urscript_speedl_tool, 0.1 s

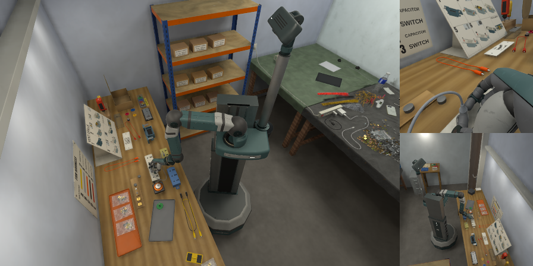R -343 1269 770, -52 68 -52, -69 2 72, 4, tips 19 33 107, 18 59 109, 6 45 63. Base. Camera 1311, 0 75 67, 100 0 0

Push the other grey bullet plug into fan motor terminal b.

speedl(in_tool([0.000, 0.000, 0.000, 0.00, 0.00, 0.00]), a=5)
rq_move(223)
set_thumb([-0.010, -0.012, 0.010])
set_index([-0.001, 0.021, -0.001])
set_middle([0.000, -0.010, 0.040])
set_base([0.000, 0.000, 0.00])
